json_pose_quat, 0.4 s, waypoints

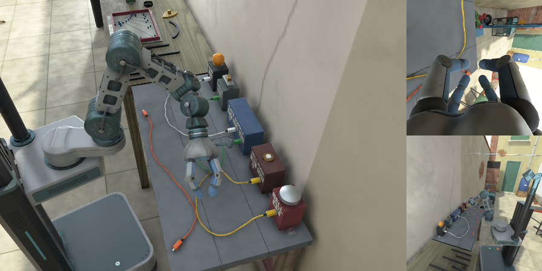R 372 -454 123, -30 -73 -61, -82 -13 56, 36, tips 0 -28 158, 27 0 157, 0 27 158, -27 0 157. Camera 48 -985 990, 36 60 -71, 86 -52 0
{"arm": {"position": [0.372, -0.454, 0.123], "rotation": [0.431, 0.747, -0.498, 0.088], "gripper": 0.036, "thumb": [0.000, -0.028, 0.158], "index": [0.027, 0.000, 0.157], "middle": [0.000, 0.027, 0.158], "ring": [-0.027, 0.000, 0.157]}}

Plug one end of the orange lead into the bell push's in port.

{"arm": {"position": [0.332, -0.463, 0.122], "rotation": [0.434, 0.619, -0.654, -0.013], "index": [0.027, 0.000, 0.158], "middle": [0.000, 0.028, 0.158]}}
